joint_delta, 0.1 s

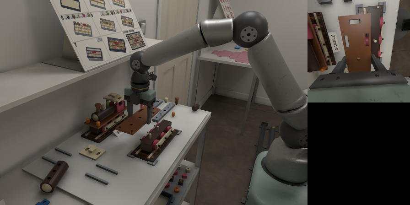R joints -23 30 -16 90 9 61 95, 581 111 129, 0 0 -100, -100 0 0, 73. Torso joints 454. Base. Camera 165 837 591, 40 -81 -43, -89 -46 4

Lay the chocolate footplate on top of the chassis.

R527498496526502477465494
